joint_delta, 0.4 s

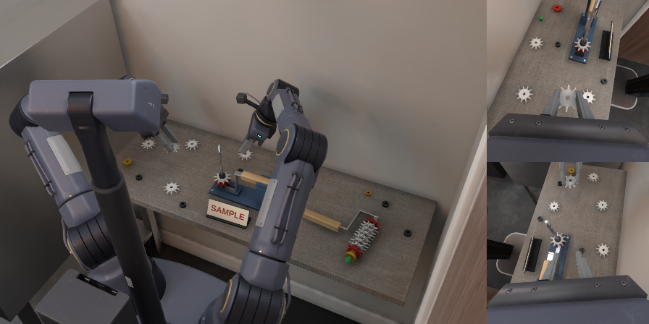R joints -16 57 10 57 3 70 95, 561 77 168, -15 48 -87, 95 30 0, 31. L joints 52 41 48 83 -19 65 95, 514 308 126, 10 -52 -85, -98 -20 1, 31. Torso joints 511. Base. Camera -430 -478 1192, 63 36 -69, 46 -89 -4

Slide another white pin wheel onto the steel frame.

R522554495359495593474500 L411467555507521552559469 B500500500
